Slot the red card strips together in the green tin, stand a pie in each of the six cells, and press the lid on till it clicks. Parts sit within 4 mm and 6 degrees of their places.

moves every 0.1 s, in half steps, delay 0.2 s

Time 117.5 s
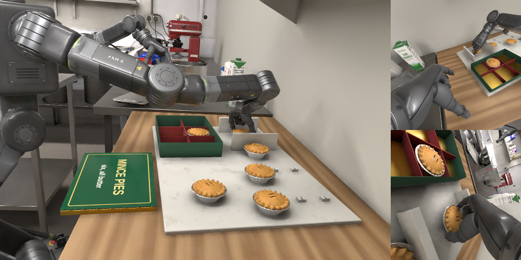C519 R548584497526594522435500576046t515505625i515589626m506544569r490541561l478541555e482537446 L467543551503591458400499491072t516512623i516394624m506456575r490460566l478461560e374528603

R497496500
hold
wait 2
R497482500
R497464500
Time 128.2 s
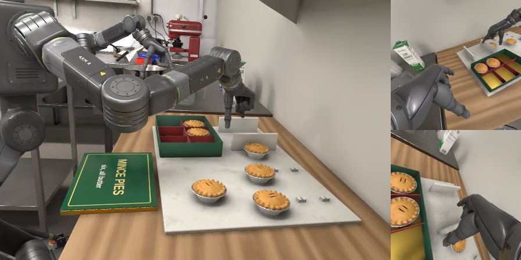C519 R538566476510600502557493582066t515492624i515602625m506544574r490540566l478539560e467539402 L466543551503591458400499491072t516512623i516394624m506456575r490460566l478461560e374528603

R527496473499538507500
R526498475500538508500
R524500476500538508500
R523502478500536506500
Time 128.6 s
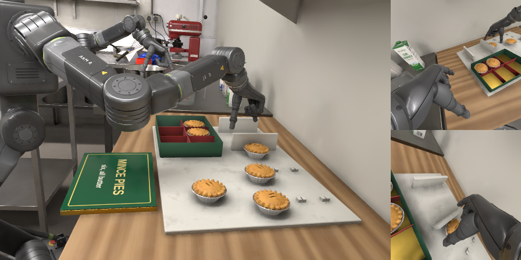C519 R544566470505600500577496563066t515492624i515602625m506544574r490540566l478539560e468539403 L466543551503591458400499491072t516512623i516394624m506456575r490460566l478461560e374528603

R523506478499526504500
R523512475500516503500
R523520475500508500500
R519524479
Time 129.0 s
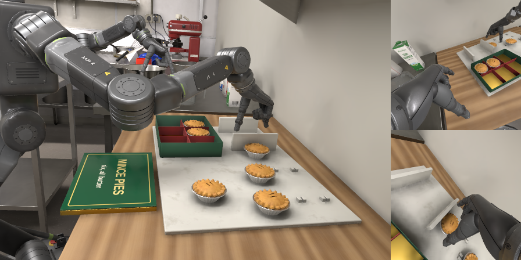C519 R549568465500600500590500545066t515492624i515602625m506544574r490540566l478539560e470539405 L466543551503591458400499491072t516512623i516394624m506456575r490460566l478461560e374528603

R509516490
hold
hold
hold
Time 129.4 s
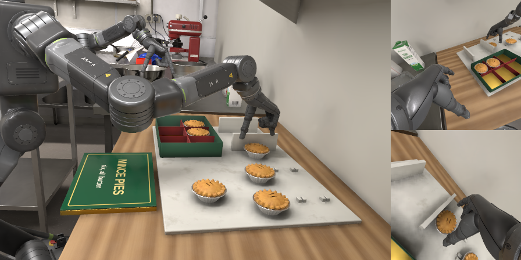C519 R553572462500600500591500542066t515492624i515602625m506544574r490540566l478539560e469540406 L467543551503591458400499491072t516512623i516394624m506456575r490460566l478461560e374528603

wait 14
R500514500
R500530500
R500540500
R501536501
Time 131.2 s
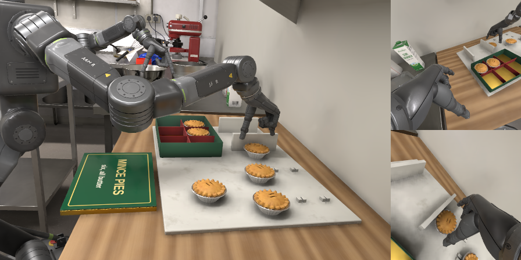C519 R553573462500600500591500542066t515492624i515602625m506544574r490540566l478539560e469541406 L466543551503591458400499491072t516512623i516394624m506456575r490460566l478461560e374528603

R499534501
R497530500
R497518500
hold
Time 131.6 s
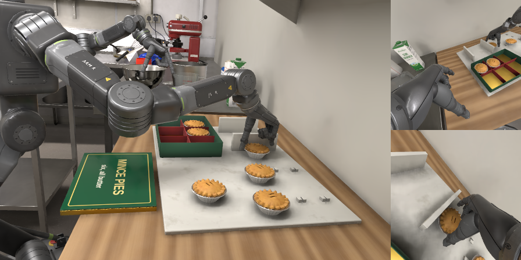C519 R554582462500600500590500543066t515492624i515602625m506544574r490540566l478539560e468544407 L467543551503591458400499491072t516512623i516394624m506456575r490460566l478461560e374528603

hold
Rt500503500i500495501
Rt500508500i500489501
Rt500512500i500487500
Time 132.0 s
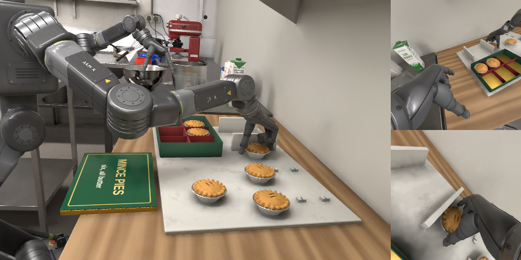C519 R554584462500600500591500542066t515492624i515602625m506544574r490540566l478539560e468545407 L466543551503591458400499491072t516512623i516394624m506456575r490460566l478461560e374528603

Rt500511500i500489500
Ri500501500
Rt500502501i500498501m500500499r500500499l500500499
Ri501496501m500500497r500500497l501501498
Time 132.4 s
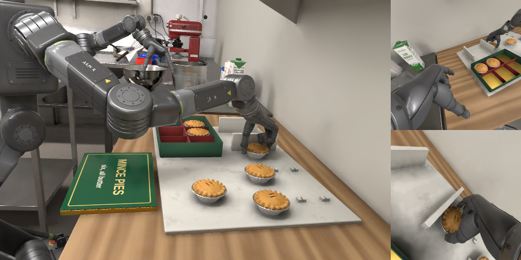C519 R554584462500600500591500542050t515502624i514590625m506544574r490540566l478539560e468545407 L467543551503591458400499491072t516512623i516394624m506456575r490460566l478461560e374528603

Rt500502500i501493500l501500497
Rm500500497r500500497l501500497
Rt500504500i500497500m500500497r500501498l500500498
hold
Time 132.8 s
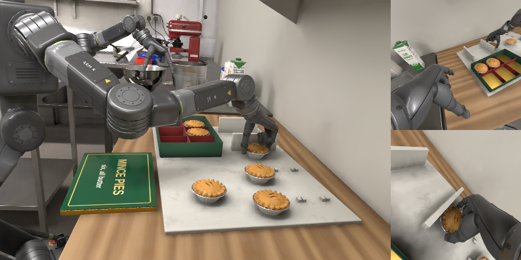C519 R554584462500600500591500542050t515502625i515589626m506544571r490540563l479539557e468545407 L466543551503591458400499491072t516512623i516394624m506456575r490460566l478461560e374528603

Rt501505500i500497500r500501499l500501499
Ri500496500
hold
R497486500
R497472500
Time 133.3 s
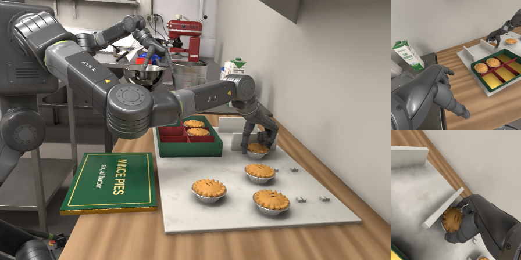C519 R554584462500600500591500542048t515503624i515589625m506544568r490541561l479540555e468545407 L467543551503591458400499491072t516512623i516394624m506456575r490460566l478461560e374528603

R497450500
R497434500t499505500i500495500
R486424506500498500500
R468426517499494501500
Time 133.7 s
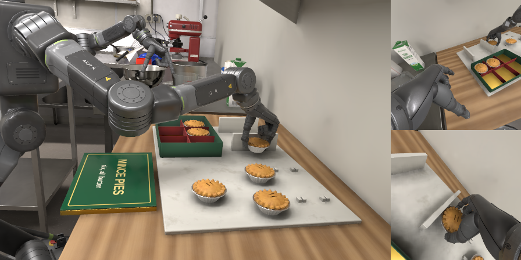C519 R554580462500600500591500543047t516504624i515588625m506544568r490541561l479540555e469543407 L467543551503591458400499491072t516512623i516394624m506456575r490460566l478461560e374528603

R445444531500488500500e498478482
R423470546500482500500e489486474
R406492556500480500500
R402498560500478500500
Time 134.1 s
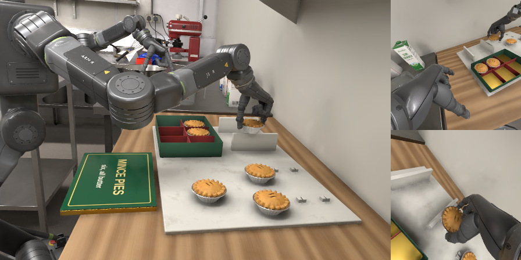C519 R546565466500600500588500548046t514505624i515587625m506544568r490541561l479540555e470538405 L467543551503591458400499491072t516512623i516394624m506456575r490460566l478461560e374528603

R404498558501478501500
R404498558500478503500
R405498557499480501500t501504500
R404498558500478500500
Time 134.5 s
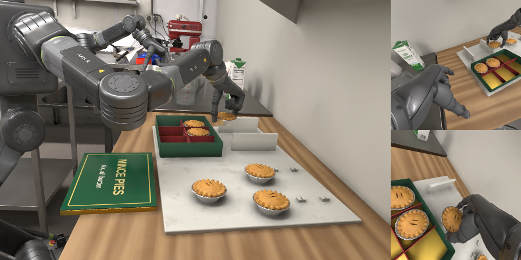C519 R527565479500600500579500561046t514505624i515587625m506544568r490541561l479540555e467538400 L466543551503591458400499491072t516512623i516394624m506456575r490460566l478461560e374528603

R405498557501478501500
R402498557501478501500
R405496557500480500500
R409496555500480500500
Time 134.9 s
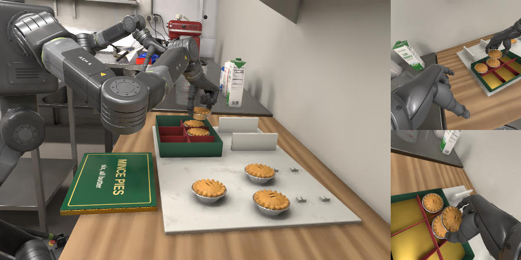C519 R507565491500600500569500572045t515505624i515587625m506544568r490541561l479540555e467540402 L466543551503591458400499491072t516512623i516394624m506456575r490460566l478461560e374528603

R420502549500482500500t500505500i500494500
R435508539500488500500
R450516528501494501500
R461522522
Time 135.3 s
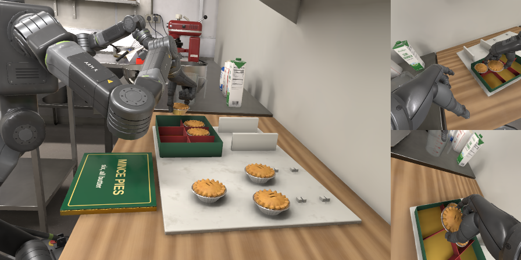C519 R490566502501600500559500581044t515506624i515586625m506544568r490541561l479540555e468546408 L466543551503591458400499491072t516512623i516394624m506456575r490460566l478461560e375528603

R475518513
R486506506500498500500
hold
hold
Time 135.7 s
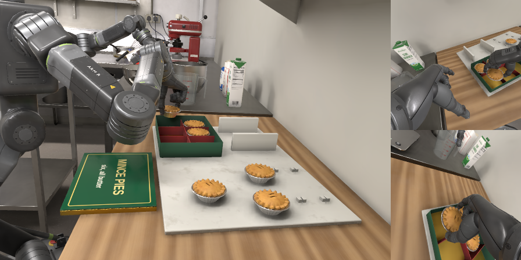C519 R483570505500600500558500582044t515506624i515586625m506544568r490541561l479540555e468550412 L467543551503591458400499491072t516512623i516394624m506456575r490460566l478461560e375528603

hold
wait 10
R499508501
R501522501
R499534501
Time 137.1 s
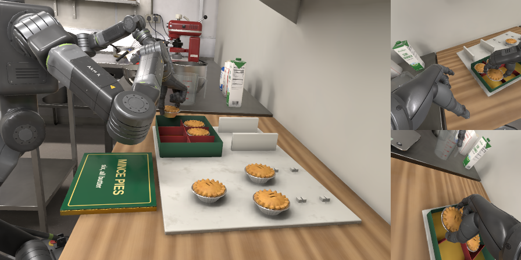C519 R483570506500600500557500582043t515506624i515585625m506544568r490541561l479540555e468550412 L467543551503591458400499491072t516512623i516394624m506456575r490460566l478461560e375528603

R497538500
R497536500
R497532500
R497526500
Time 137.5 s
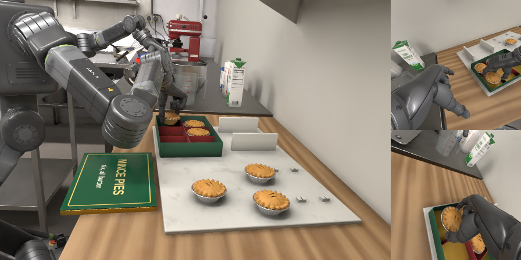C519 R484577506500600500557500582043t515506624i515585625m506544568r490541561l479540555e466552411 L467543551503591458400499491072t516512623i516394624m506456575r490460566l478461560e375528603

R497520500t500503500i501497500
R497512500t500501500i500499500
Rt500499500i500501500
Rt500499500i500501500
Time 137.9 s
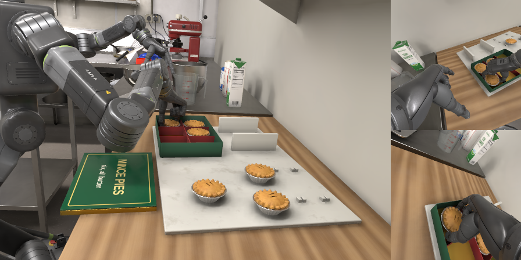C519 R484583506500600500557500582043t515506624i515585625m506544568r490541561l479540555e464554409 L467543551503591458400499491072t516512623i516394624m506456575r490460566l478461560e375528603

Rt500498500i500502500
Rt500497500i500503500
Rt500494500i500506500m500500501r500500501l500500501
Ri500506500m500500503r500500502l500500502
Rt500498500m500500504
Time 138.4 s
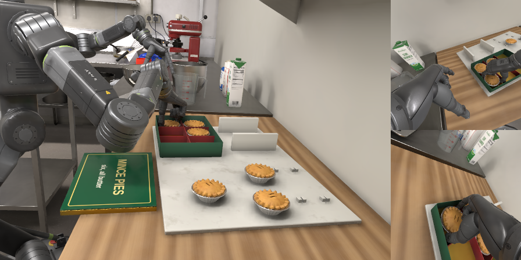C519 R484583506500600500557500582048t515503624i515589625m506544568r490541561l479540555e464554409 L467543551503591458400499491072t516512623i516394624m506456575r490460566l478461560e375528603

Rm500500504r500500502l500500502
Rr500500502
hold
Rm500500501r500500502l500500501
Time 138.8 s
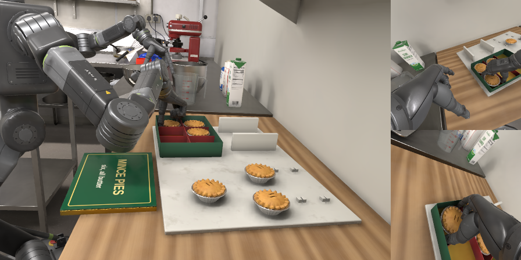C519 R484583506500600500557500582054t515500624i515594625m506543572r490541563l478540557e464554409 L467543551503591458400499491072t516512623i516394624m506456575r490460566l478461560e375528603

Rr500499501
Rr500499501l500499501
Rl501499501
hold
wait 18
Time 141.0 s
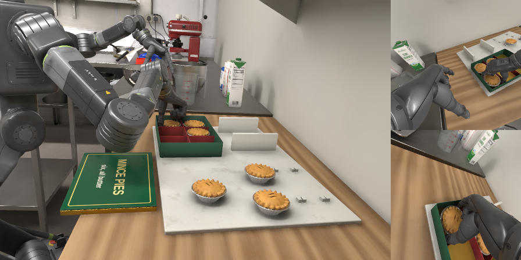C519 R484583506500600500557500582054t515500624i515594625m506543574r490540566l479539560e464554409 L467543551503591458400499491072t516512623i516394624m506456575r490460566l478461560e375528603

hold
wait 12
R497478503
R497456503
R499436501
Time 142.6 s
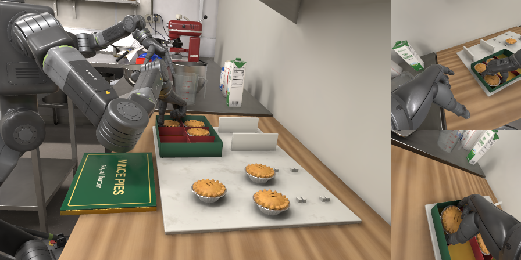C519 R484583506500600500557500582054t515500624i515594625m506543574r490540566l479539560e464554409 L467543551503591458400499491072t516512623i516394624m506456575r490460566l478461560e375528603

R497428500
R497434500
R497448500
R497470500
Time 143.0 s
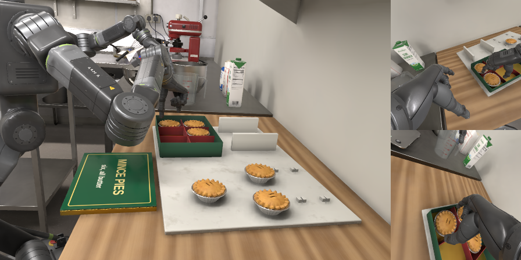C519 R484570506500600500557500582054t515500624i515594625m506543574r490540566l479539560e467551412 L467543551503591458400499491072t516512623i516394624m506456575r490460566l478461560e375528603

hold
R496496502
hold
R497498500
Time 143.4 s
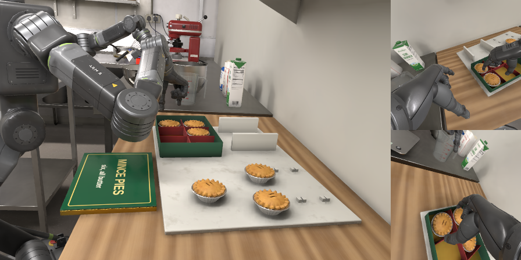C519 R484565506500600500557500582054t515500624i515594625m506543574r490540566l479539560e470549414 L467543551503591458400499491072t516512623i516394624m506456575r490460566l478461560e375528603

hold
R497498503 L496498502
R496498507 L495498506 B500499498
R495498512 L491498510500498500500 B499498496
R495496514500498500500 L489498515 B498497494
R494496519500496500500 L488496519501496499500 B498497492
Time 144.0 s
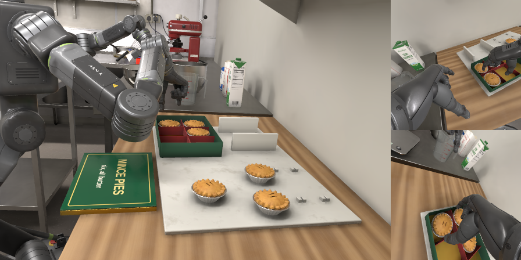C519 R484565506500600500557500582054t515500624i515594625m506543574r490540566l479539560e470549414 L466543552503591458400499491072t516512623i516394624m506456575r490460566l478461560e375528603

R493498526500496500500 L486496525501496499500 B498496490
R492498533500496500500 L484498529499494499500 B497495489
R490496537500494500500 L482500535 B496493487
R488498540500494500500 L479498535500494500500 B496493485
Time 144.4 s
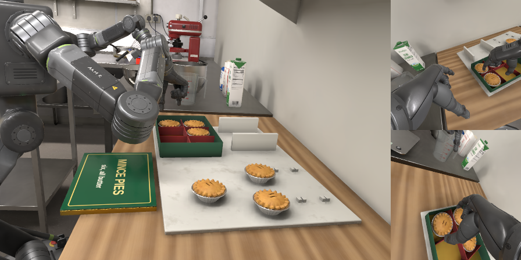C519 R484565506500600500557500582054t515500624i515594625m506543574r490540566l479539560e470551415 L466543552504591459400500491072t516512623i516394624m506456575r490460566l478461560e374528603

R489498544500492500500 L476498538501492501500 B496492483
R488498549500492500500 L475498542500492500500 B496492482
R487498553500492500500 L474498549500492500500 B495491480
R487498556501492499500 L473498551500492500500 B495491479
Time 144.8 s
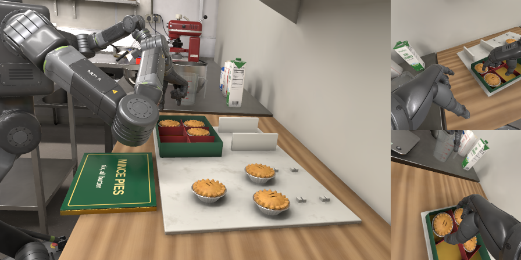C519 R484565506499600500557500582054t515500624i515594625m506543574r490540566l479539560e469553417 L466543551504591458400500491072t516512623i516394624m506456575r490460566l478461560e374529602

R486496557501492499500 L473498551500492500500e458494519 B495491479
R486498560500490500500 L470498554500492500500e454492521 B495490478
R485498562500490500500 L470498557500490500500 B494489477
R486498563501490499500 L470498557500490500500 B494489476
